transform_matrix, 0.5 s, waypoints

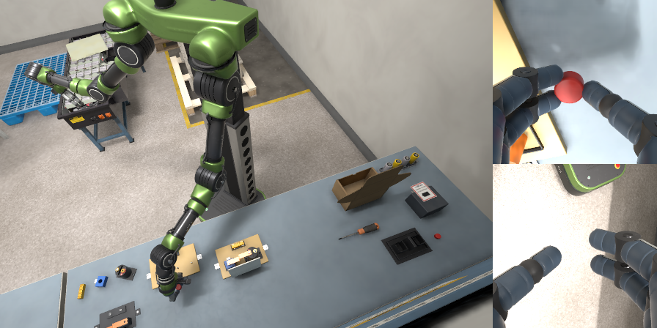R 290 -751 315, -18 49 -85, 32 85 42, 22, tips 0 -19 144, 12 20 146, -12 20 146. L 633 330 59, 1 0 -100, 81 58 0, 15, tips 0 14 145, 12 -18 147, -12 -18 147. Base. Camera 539 734 1196, -42 -40 -82, -61 79 -7
right matrix: -0.930 0.322 -0.177 0.290 0.201 0.848 0.490 -0.751 0.308 0.420 -0.854 0.315; gripper: 0.022; thumb: 0.000 -0.019 0.144; index: 0.012 0.020 0.146; middle: -0.012 0.020 0.146
left matrix: -0.582 0.813 0.007 0.633 0.813 0.582 -0.004 0.330 -0.007 0.004 -1.000 0.059; gripper: 0.015; thumb: 0.000 0.014 0.145; index: 0.012 -0.018 0.147; middle: -0.012 -0.018 0.147
base: 0.000 0.000 0.000

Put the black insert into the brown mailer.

right matrix: -0.952 0.297 0.069 0.420 0.304 0.944 0.126 -0.699 -0.028 0.140 -0.990 0.286; gripper: 0.024; thumb: 0.000 -0.022 0.145; index: 0.012 0.021 0.147; middle: -0.012 0.021 0.147
left matrix: -0.574 0.819 0.011 0.559 0.812 0.570 -0.125 0.219 -0.108 -0.063 -0.992 0.151; gripper: 0.000; thumb: 0.000 0.006 0.142; index: 0.012 -0.009 0.144; middle: -0.012 -0.011 0.145
